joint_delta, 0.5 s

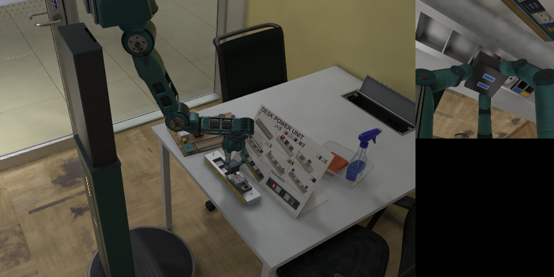R joints 27 15 73 34 -107 63, 413 -109 99, 1 -2 -100, 8 -100 2, 43, tips 0 -26 150, 27 16 152, -28 16 152. Torso joints 824. Base. Camera -359 -1269 1323, 38 69 -62, 88 -47 2

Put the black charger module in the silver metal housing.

R501503472496521485485t500515494i468487483m532487484 B500500500
